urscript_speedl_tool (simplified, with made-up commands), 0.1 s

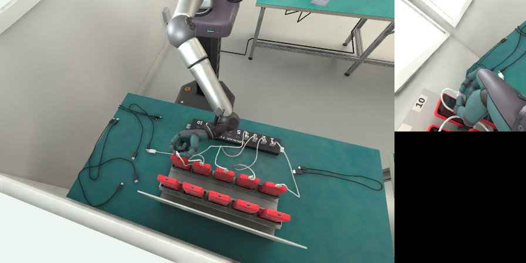R -103 585 202, -43 0 -90, -90 7 43, 1, tips 17 35 105, 18 57 108, 6 45 63, -10 43 56, -22 41 51. Base. Camera 754, -5 89 45, 100 6 0

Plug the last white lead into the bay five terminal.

speedl(in_tool([0.000, 0.000, 0.000, 0.00, 0.00, 0.00]), a=5)
rq_move(255)
set_thumb([0.000, 0.000, 0.000])
set_index([0.000, 0.000, 0.000])
set_middle([0.000, 0.000, 0.000])
set_ring([0.000, 0.000, 0.000])
set_little([0.000, 0.000, 0.000])
set_base([0.000, 0.000, 0.00])
